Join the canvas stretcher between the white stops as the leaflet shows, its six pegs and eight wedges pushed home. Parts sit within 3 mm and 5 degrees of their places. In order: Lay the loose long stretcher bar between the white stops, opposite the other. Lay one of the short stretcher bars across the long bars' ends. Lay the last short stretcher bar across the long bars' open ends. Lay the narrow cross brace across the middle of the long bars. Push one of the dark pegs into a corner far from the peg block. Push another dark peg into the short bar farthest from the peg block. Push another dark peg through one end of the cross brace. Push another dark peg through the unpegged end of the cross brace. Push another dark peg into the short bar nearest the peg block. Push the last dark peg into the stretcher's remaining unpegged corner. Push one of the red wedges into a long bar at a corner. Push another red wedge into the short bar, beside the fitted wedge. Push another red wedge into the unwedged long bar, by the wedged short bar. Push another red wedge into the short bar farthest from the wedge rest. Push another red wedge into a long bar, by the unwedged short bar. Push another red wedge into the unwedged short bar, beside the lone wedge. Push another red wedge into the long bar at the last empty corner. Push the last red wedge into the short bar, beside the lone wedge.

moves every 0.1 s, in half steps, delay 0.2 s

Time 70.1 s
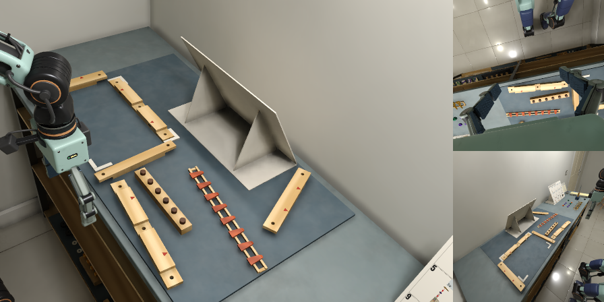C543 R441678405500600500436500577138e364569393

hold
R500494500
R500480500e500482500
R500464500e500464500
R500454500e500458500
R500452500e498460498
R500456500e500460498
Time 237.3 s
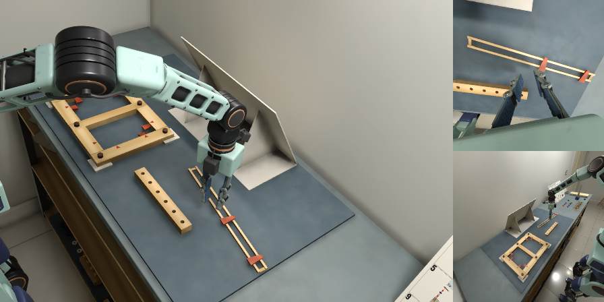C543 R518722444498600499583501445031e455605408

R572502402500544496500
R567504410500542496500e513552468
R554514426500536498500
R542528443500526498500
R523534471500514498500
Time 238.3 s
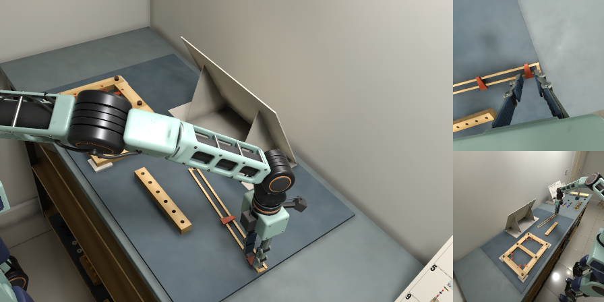C543 R540730416500600501550501413031e461625400

R500514500
R500516500500500498500
R500512500
hold
hold
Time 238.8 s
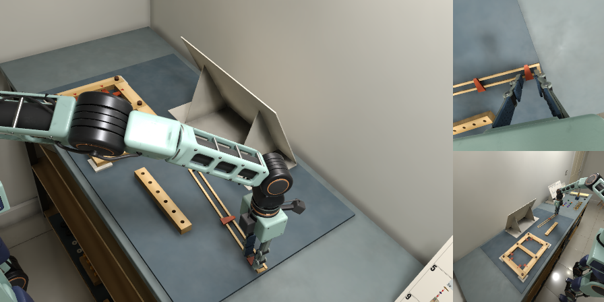C543 R540732416501600501550500413031e461626400

hold
R500500500500500500488
hold
hold
hold
hold
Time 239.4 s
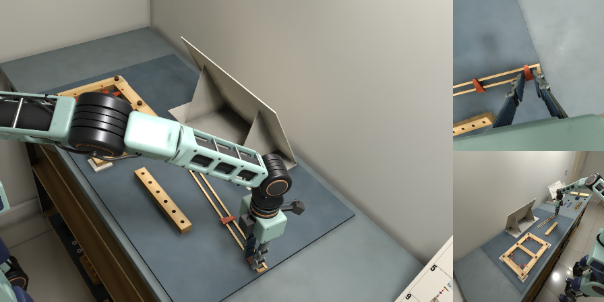C543 R540733416501600501550500413021e461626400

hold
R500482500
R498464502500498500500
R487452511500488500500
R473452527500476500500
R455470545500458500500
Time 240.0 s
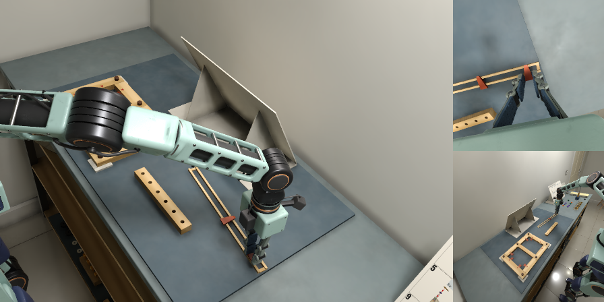C543 R540728416501600501551500414020e460623399

R438490559500442502500
R429500566500436502500
R425500570500432502500
R423500571500432502500
R425500572500432502500
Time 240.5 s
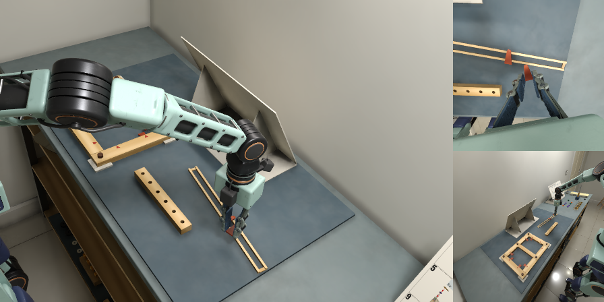C543 R524722430501600501586500448020e455609398

R425500572502430502500
R423500573502430502500
R425500568500432502500
R425500572500432500500
R425500572500432502500
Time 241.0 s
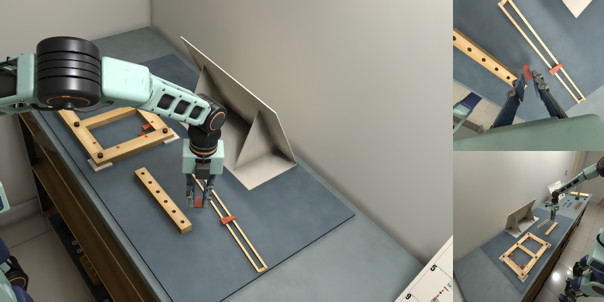C543 R503722450500600501599500513020e451601399

R423500573500432502500
R425500572500432502500
R425500570500432502500
R423500571502430502500
R425500572502432502500
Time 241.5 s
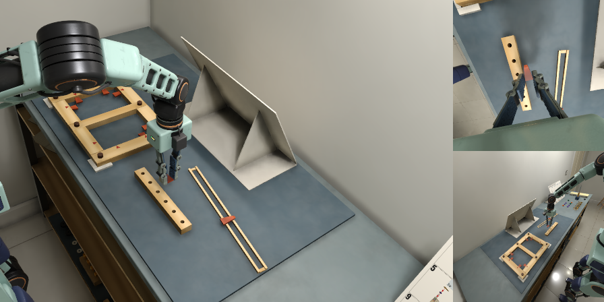C543 R479722472500600501565500576020e452598407

R425500572500432500500
R423502573500430500500
R423500571500432502500
R425500570500432502500
R425500572500432500500
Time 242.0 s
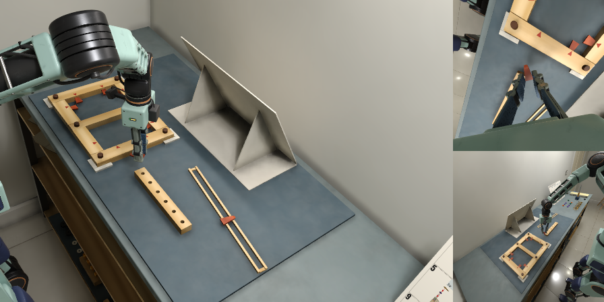C543 R460722490500600501511500599020e454599417

R423500573502432500500
R431502566502438502500
R442506557500446502500
R458526541500462500500
R473544525500476500500
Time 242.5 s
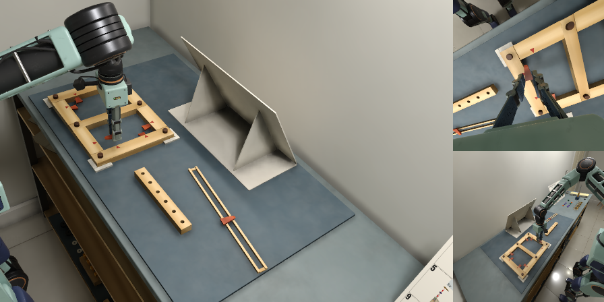C543 R439723510499600500446499584020e456605437

R487546511502488500500
R496534504
R500516500
R500504498
hold
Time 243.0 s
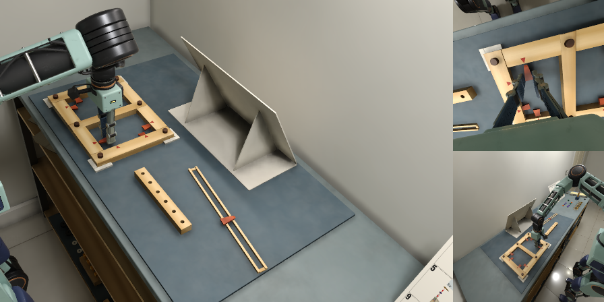C543 R435732513499600501437499578020e457611444

hold
R500502500
R500504498
R498504496
R495502494498500500500
R493500495
